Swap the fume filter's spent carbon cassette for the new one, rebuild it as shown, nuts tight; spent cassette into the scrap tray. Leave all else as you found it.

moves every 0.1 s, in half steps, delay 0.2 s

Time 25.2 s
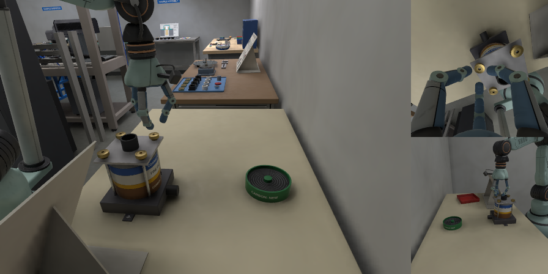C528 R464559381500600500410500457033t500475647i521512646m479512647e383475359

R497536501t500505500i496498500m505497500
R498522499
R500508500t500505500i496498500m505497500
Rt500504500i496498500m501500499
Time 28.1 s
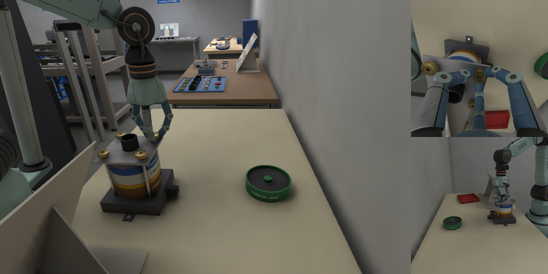C528 R463567381500600499596500474019t500482646i516508645m486508646e385475360

R500498500500390500500
R498498499500390500500
R498500499500392500500
R498500499502394501500t500521488i475484482m526485481
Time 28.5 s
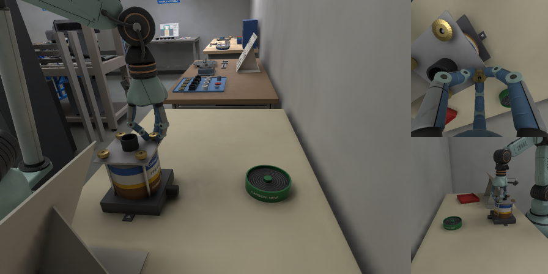C528 R463567381500600500585500552019t500482646i516508645m486509646e384475360

R498498499502392501500
R498498499500392500500
R498498499500398500500
R499500497500434500500
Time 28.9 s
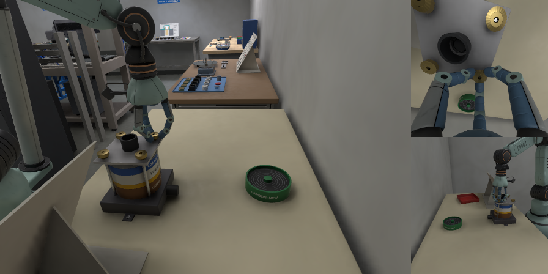C528 R463567381500600500522500598019t500483645i516509645m485509646e384475360

hold
hold
hold
R500496500t500510495i486491492m515492492
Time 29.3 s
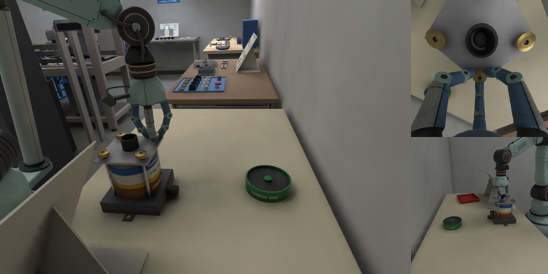C528 R463567381500600500483500599019t500483645i516509645m485509646e384475360

R500492500500508500500t500499500i499500500m501500500
R501492498500550500500t500498500i502501500m498501500
R501494498500594500500t500498500i502501500m498501500
R500498500499616502500
R500500500497618501500
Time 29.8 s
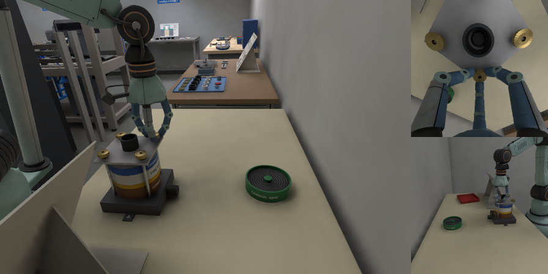C528 R463566381500600500508500600024t500481646i519510646m483510647e384475360

R502500501498618499500
R500500500500616500500
R500500500500618500500
R500500500500620500500
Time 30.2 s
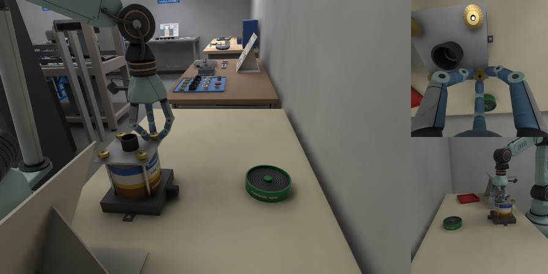C528 R463566381500600500582500558025t500479646i519511646m483510647e384475360

R500500500498620499500
R500500500498620499500
R502492501500620500500t500501499
R500486500500618500500
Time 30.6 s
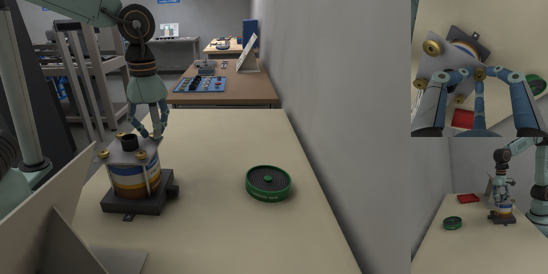C528 R463566381500600500596500472026t500479646i519511646m483510647e384475360

R500490500498616499500
R500496500498618499500t500499501m498501500
R500500500500618500500t500498501i501501500
R500500500500620500500t500497501
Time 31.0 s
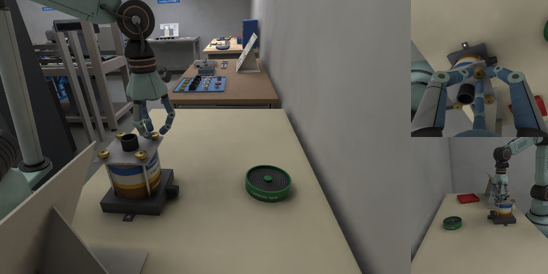C528 R463564381500600500540500408025t500480645i519511646m482510647e384475360

R500500500500620500500m498501500
R500502500498618499500m499501500
R498508499498618499500i501500501
R498514499500612500500t500504501i497498501m504498500
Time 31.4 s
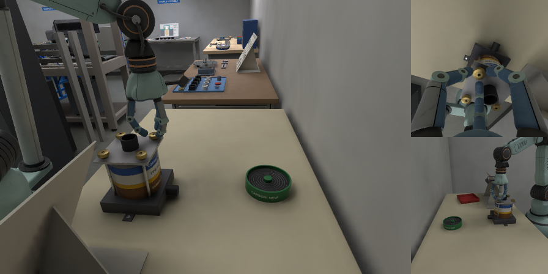C528 R463564381500600500454500411029t500477646i519511646m480511647e384475360

R500512500500570500500
R500508500t500504500i495497500m504497500
R500504500500492500500t500503498i495497497m505497497
R500502500500472500500t500509496i489494494m512493494
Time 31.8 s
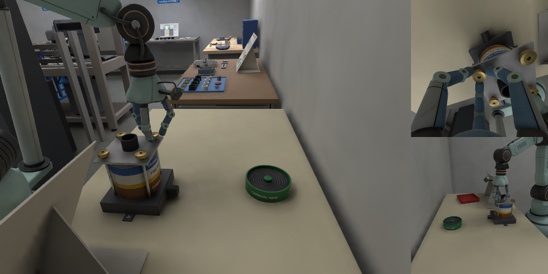C528 R463566381500600500410500456025t500480647i517510647m482511647e384475360

R500502500500436500500t500514493i483490489m518490489
R500500500500402500500t500515492i482489489m520489488
R498500499500388500500t500516492i482488488m521489487
R498498499502386501500t500518491i480486487m524488486
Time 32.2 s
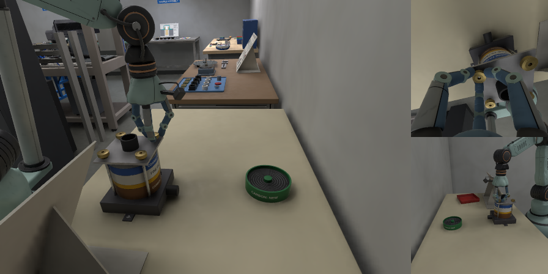C528 R463567381500600500430500428020t500482646i514509645m483509646e384475360

R498498499502384501500t500520489i477485484m526487483
R498498499500384500500t500521488i476485483m527487482
R498498499500384500500
R499500497502384501500i477483483m527489483
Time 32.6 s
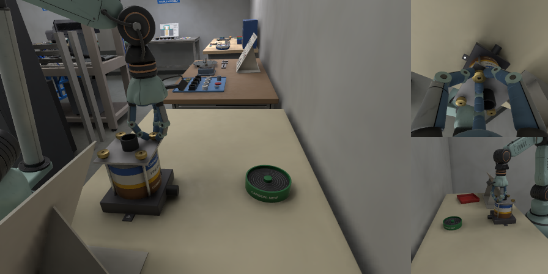C528 R463567381500600500508500400019t500482646i514509645m484507645e385475360

R499498497503384499500
R499498497501386498500
R499498497500384500500
R499498497500384500500
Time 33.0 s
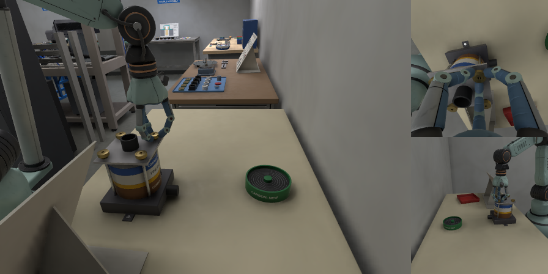C528 R463567381500600500581500442019t500482645i515508645m485508645e384475360

R499498497502384501500
R499498497502384501500
R501498498500386500500
R501498498500386500500
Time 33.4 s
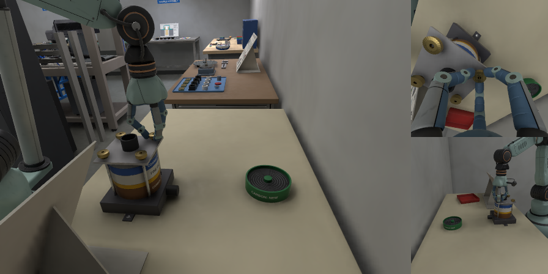C528 R463567381500600500597500525019t500483645i515508645m485509645e384475360

R501498498500384500500
R501498498500382500500
R499498497500384500500
R501498498500392500500
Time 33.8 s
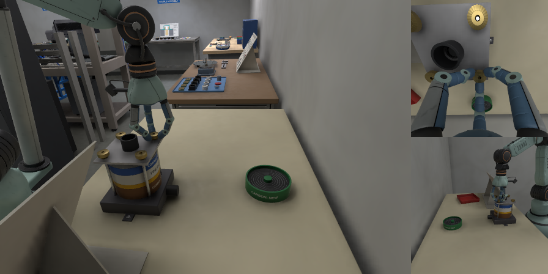C528 R463567381500600500545500590019t500483645i515508645m485509645e384475360

R501498498500432500500
hold
hold
hold
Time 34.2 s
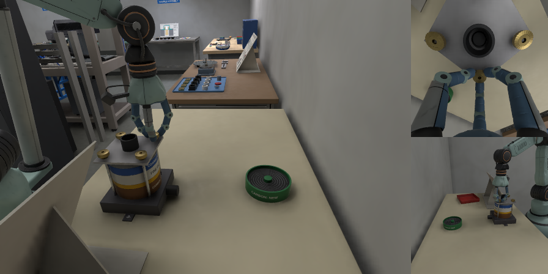C528 R463567381500600500483500599019t500483645i515508645m485509645e384475360

R501496498t500510495i486491492m514492493
R503494499500508500500t500501500i499500500m501500500
R503496499500550500500t500498500i502501500m498501500
R501496498498594499500t500498500
R500498500498616499500
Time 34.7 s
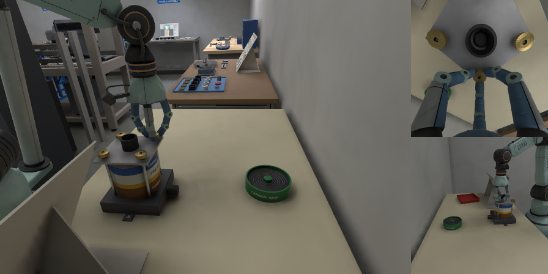C528 R463566381500600500489500599022t500482646i517510646m484510646e385475360

R500500500500618500500
R500500500500618500500
R502500501500620500500
R502500501498618499500
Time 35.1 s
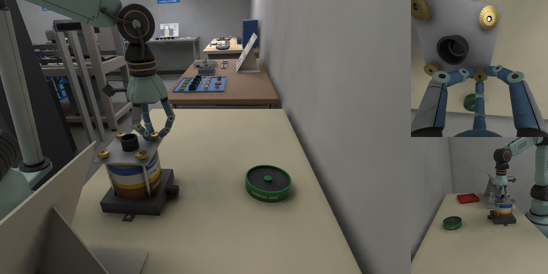C528 R463566381500600500568500574025t500480646i519510646m483510646e384475360

R500500500498616499500
R500500500500618500500t500501499
R500498500500618500500
R500492500500620500500t500502499
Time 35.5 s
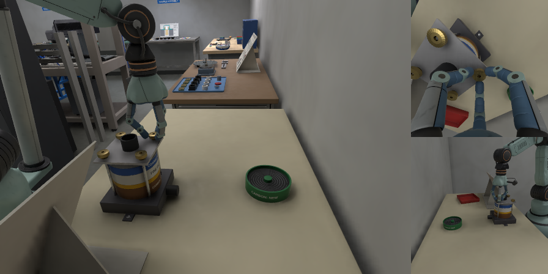C528 R463566381500600500600500495025t500479646i518510646m483510646e384475360

R500486500498620499500
R500490500498618499500
R500498500500618500500t500499500i501501500m499501500
R500500500500618500500t500497501i502501500m498501500
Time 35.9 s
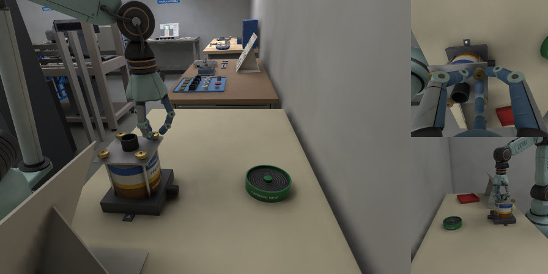C528 R463564381500600500558500419024t500481645i518510646m483510646e384475360

R500500500500618500500i502502501m498501501
R500500500498618499500t500497502m498501501
R500502500498618499500t500498501
R500508500500618500500
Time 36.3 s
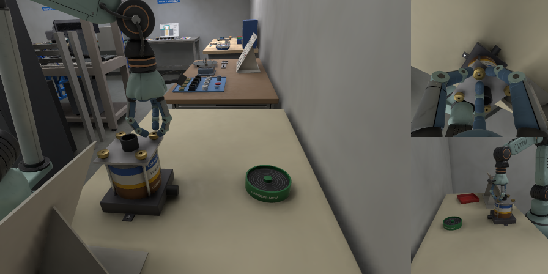C528 R463564381500600500474500403028t500478646i519511646m481511646e384475360

R498514499500610500500t500505500i496497500m504497500
R498512499500568500500
R500508500t500505500i496497500
R500504500500492500500t500503499i495497498m505497498
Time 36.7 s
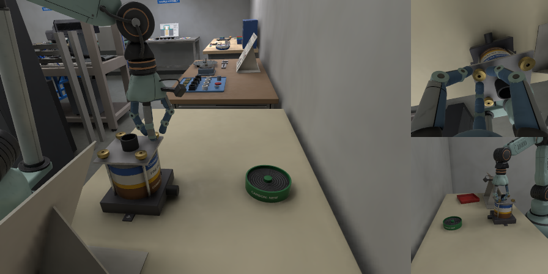C528 R463566381500600500412500453026t500479647i518511647m482511647e384475360

R500502500499472502500t500509495i488493493m513492493
R500502500500436500500t500515491i481489487m521488487
R500500500500402500500t500515492i482490489
R498500499500388500500t500515492i482489488m521489487
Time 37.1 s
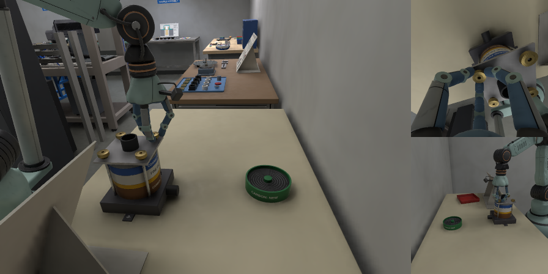C528 R463567381500600500418500443021t500481646i515509646m483509646e385475360

R498500499500384500500t500517491i480487487m524489485
R498498499502384501500t500520489i478485484m526488483
R498498499502382501500i477485483m527487482
R498498499502384501500t500521489
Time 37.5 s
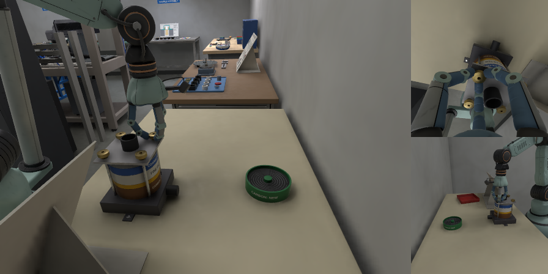C528 R463567381500600500487500401019t500482645i514509645m484508645e385475360

R498500499501384498500
R499498497501384498500
R499498497502384501500
R499498497502384501500
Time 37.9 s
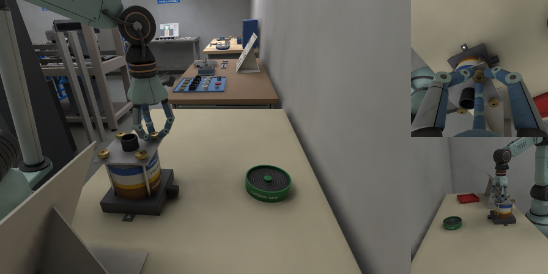C528 R463567381500600500567500426019t500482645i514509645m484508645e384475360

R499498497500384500500
R499498497500382500500
R499498497500382500500
R499498497500386500500
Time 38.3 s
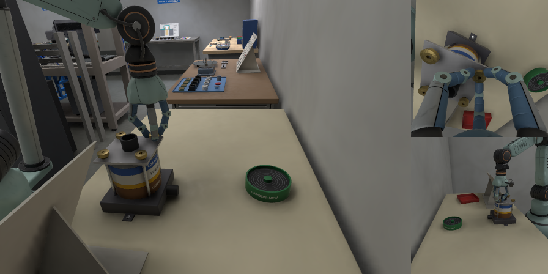C528 R463567381500600500600500504019t500482645i515509645m485508645e384475360

R499498497500384500500
R501498498502384501500
R501498498502386501500i476484483m526487483
R501498498500386500500
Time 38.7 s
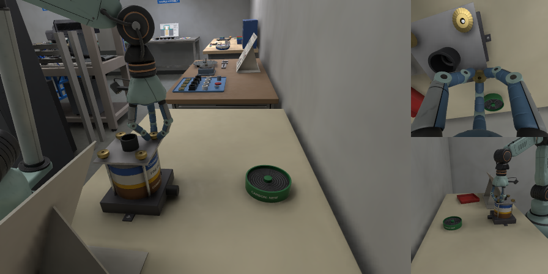C528 R463567381500600500562500579019t500483645i515509645m485509645e384475360

R501498498500392500500
R501498498500434500500
R501498498500476500500
hold
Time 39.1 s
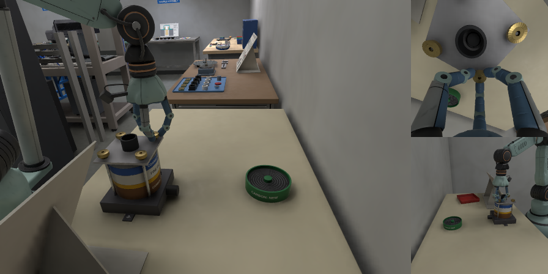C528 R463567381500600500488500599019t500483645i515509645m485510645e384475360

R501500498500500500500
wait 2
R501496498t500515492i481488488m520489488
R503494499500510500500t500505498i493495497m507496497
R503496499500550500500t500499500i501500500m499500500
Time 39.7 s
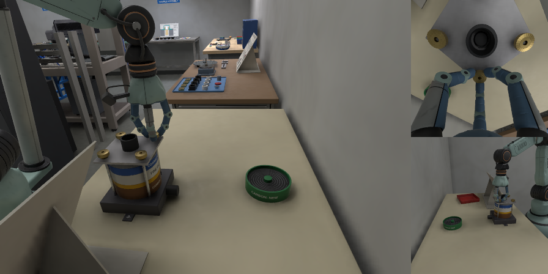C528 R463567381500600500483500598019t500483645i515509645m485510645e384475360

R502496501498594499500t500497500i502501500m498501500
R500496500498614499500
R500498500500620500500i499501499
R500500500500620500500
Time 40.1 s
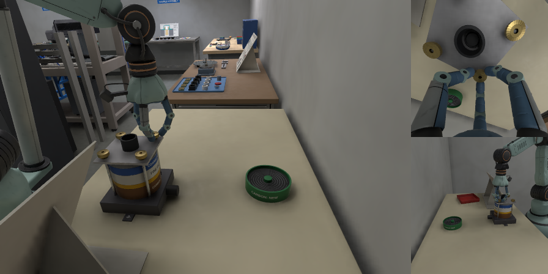C528 R463566381500600499529501596025t500480646i519509646m484511646e384475360

R500502500498620499500
R500502500498618499500
R500500500500618500500
R500500500500618500500
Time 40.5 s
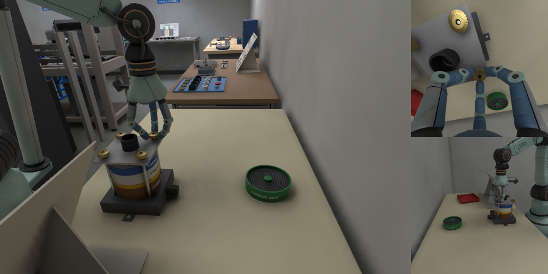C528 R463566381500600499593500538025t500479645i518510646m483511646e384475360

R500498500500616500500
R500492500498620499500t500501500
R500488500498618499500
R502490501500620500500
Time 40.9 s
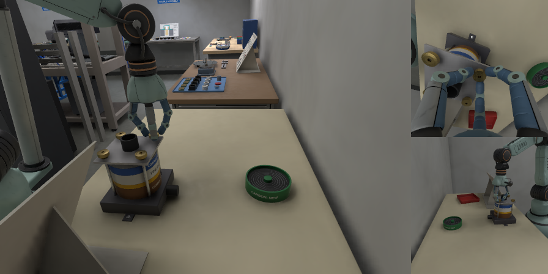C528 R463566381500600500588500452025t500479646i518510646m483511646e384475360

R500496500500618500500m499500500
R500500500498618499500t500498501i501501501m498500501
R500500500498620499500t500497501i502501501
R500500500500618500500m498501501
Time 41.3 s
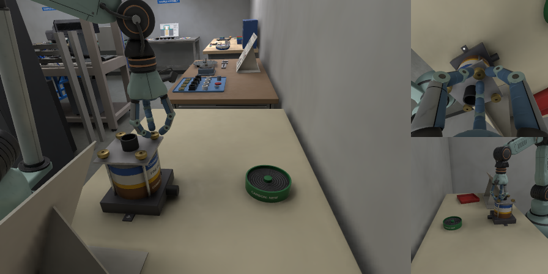C528 R463564381500600500518500402025t500480646i518510646m483511646e384475360

R500502500500618500500
R500508500500618500500t500499500
R498514499498610499500t500505500i496498500m504497500
R498512499498568499500t500505500
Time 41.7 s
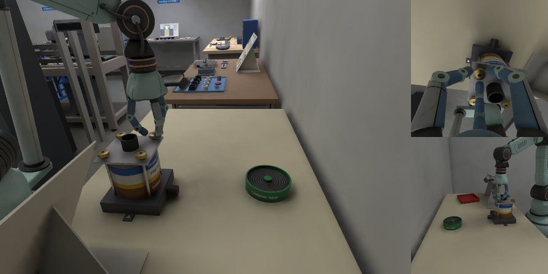C528 R463564381500600500435500424029t500477646i520511646m481512647e384475360

R500506500500522500500t500505500i496498500m504497500
R500504500500492500500t500503498i495497498m506496497
R500502500500472500500t500512494i485491491m517490490
R498502499500436500500t500520489i476486483m526484482
